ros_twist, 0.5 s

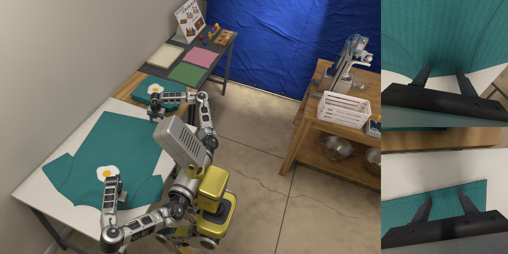R 466 -378 22, 0 0 -100, -98 -18 0, 63. L 357 235 21, 0 0 -100, -98 -17 0, 62. Base. Camera -224 756 1385, 25 -64 -73, -91 -41 4

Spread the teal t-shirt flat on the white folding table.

right_twist: {linear: {x: -0.001, y: 0.001, z: -0.014}, angular: {x: 0.00, y: 0.00, z: 0.00}}
right_gripper: {position: 0.060}
left_twist: {linear: {x: 0.001, y: -0.008, z: -0.015}, angular: {x: 0.00, y: 0.00, z: 0.00}}
left_gripper: {position: 0.062}
cmd_vel: {linear: {x: 0.000, y: 0.000}, angular: {z: 0.000}}
